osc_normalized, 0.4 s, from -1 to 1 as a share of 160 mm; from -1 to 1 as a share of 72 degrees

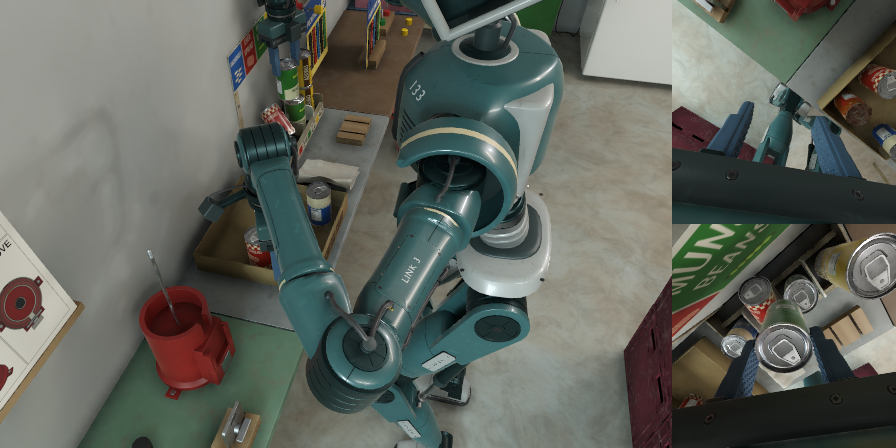R 474 -309 1019, 1 1 -100, -45 -89 -1, 53. L 294 296 1045, 1 0 -100, 40 -92 0, 61. Base. Camera 50 829 1692, 19 -68 -71, -97 -24 -3

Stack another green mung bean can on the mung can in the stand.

[-0.007, -0.186, -0.085, 0.004, 0.000, -0.042, 0.24, 0.000, 0.000, 0.000, 0.000, 0.000, 0.000, -0.11, 0.000, 0.000, 0.000]
